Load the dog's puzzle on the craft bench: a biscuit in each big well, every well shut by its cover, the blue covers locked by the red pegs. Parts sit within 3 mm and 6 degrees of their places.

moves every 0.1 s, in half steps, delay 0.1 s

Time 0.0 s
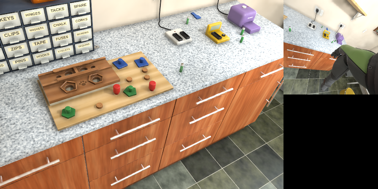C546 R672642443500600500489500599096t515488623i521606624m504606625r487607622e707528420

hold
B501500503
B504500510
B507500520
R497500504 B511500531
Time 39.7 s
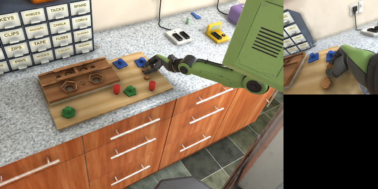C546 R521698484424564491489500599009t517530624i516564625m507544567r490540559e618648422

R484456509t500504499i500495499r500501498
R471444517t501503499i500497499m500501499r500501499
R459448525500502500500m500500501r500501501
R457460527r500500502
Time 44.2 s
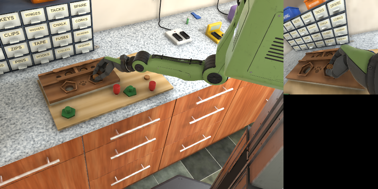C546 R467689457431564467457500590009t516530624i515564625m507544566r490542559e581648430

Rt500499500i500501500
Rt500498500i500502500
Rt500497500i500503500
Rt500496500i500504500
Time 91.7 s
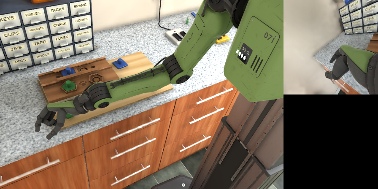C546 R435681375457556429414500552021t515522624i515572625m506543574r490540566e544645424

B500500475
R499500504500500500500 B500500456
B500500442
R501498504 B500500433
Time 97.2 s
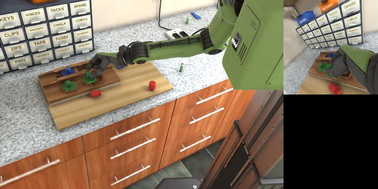C546 R463677449436558450441504581007t515532624i515563625m507544563r490542556e581635462

R513526531
R503520509
R498510500
hold
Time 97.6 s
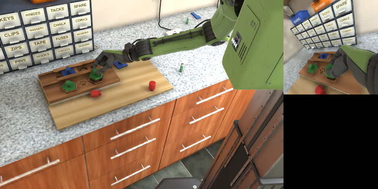C546 R467682458437559450441504580007t515532624i515563625m507544563r490542556e582631466

hold
R500500500
hold
hold
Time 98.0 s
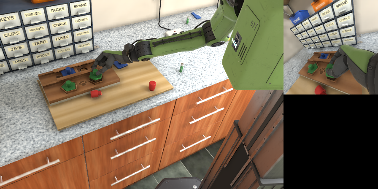C546 R467682458436559450441504580007t515532624i515563625m507544563r490542556e582631466

hold
Rt500509498i502490498m500501500r499501499
hold
R500498498
hold
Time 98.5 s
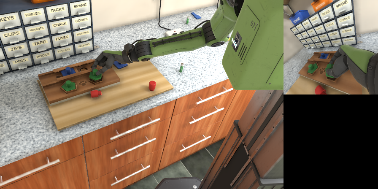C546 R467682458436559450441504580008t515532624i516563625m507545563r489543555e582631466

hold
hold
R500502500498502500500
R500508498496504497500
R500510498
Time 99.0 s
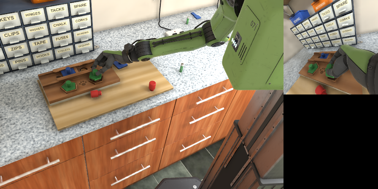C546 R467682457436559450441505581008t515531624i516563625m507545563r489543555e582631466

R500510498
R498510498
R498512500
R500512500
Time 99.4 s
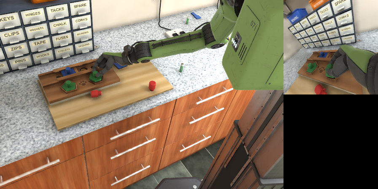C546 R467684457436559450442506581008t515531624i516563625m507545563r489543555e582633464

R502512500
R500512500
Rt501510497
hold
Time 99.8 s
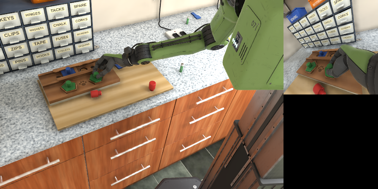C546 R467686457436559450442506581008t515531624i516563625m507545563r489543555e581634463

hold
hold
R502500500
R504500503
R504500503t501508498i500493498
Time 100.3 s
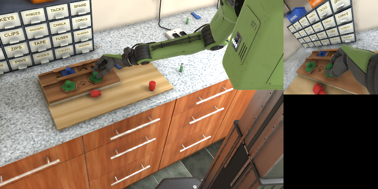C546 R467686457436559450442506581008t515532624i516563625m507545563r489543555e581634463

Rt501505499i500496499r500500501
R502502500m500499501
R500502498m500499502r501499502
R496502497
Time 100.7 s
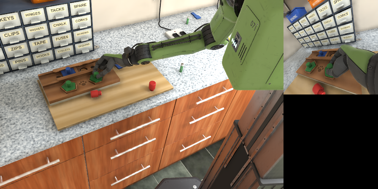C546 R467686458436559450442506581008t515531624i516564625m507545563r489543556e582633463

hold
R498500498
Rt500507498i500493498
hold
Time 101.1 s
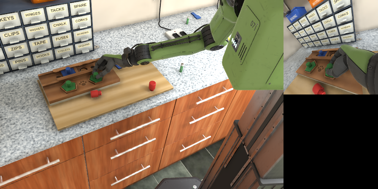C546 R467687457436559450442506581008t515531624i516564625m507544565r490542557e581634463

hold
Rt501503499i501497499
Rt501500500i501500500
Rt500498500i500502500
Rt500497500i500503500
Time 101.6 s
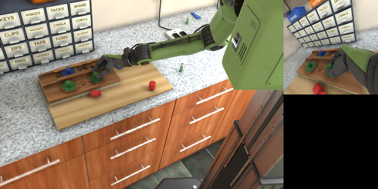C546 R467687457436559450442506581009t515531624i516564625m507544565r490542557e581634463

Rt500496500i500504500
Rt500496500m500500501r500500501
Rt500497500m500499505r500499504
Rt500498500i499501500m500500506r500499505
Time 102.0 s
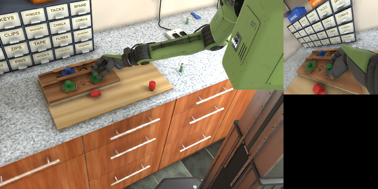C546 R467687457436559450442506581015t515527624i516568625m507544565r490542558e581634463

R502494502t500496500i499503500m500500506r500499505
R505480505m500500502r500499505
R513472519500498502500m500500502
R519468542502494502500m499500502
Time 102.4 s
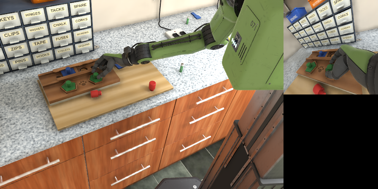C546 R467685458436559450442506581020t515523624i515571625m507544571r490541564e582633464

R522478569504492501500
R523492589504492501500m500500502
R522506604504494503500
R521512607506494503500m500500501
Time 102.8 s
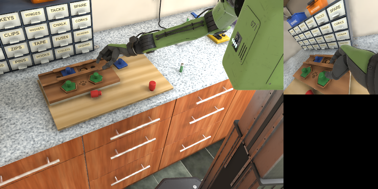C546 R472681473438559448438504578021t515522624i515572625m506544574r490540566e583620478

R520514601506498503500
R520516591504502503500
R516512572502504502500
R509508550502506502500
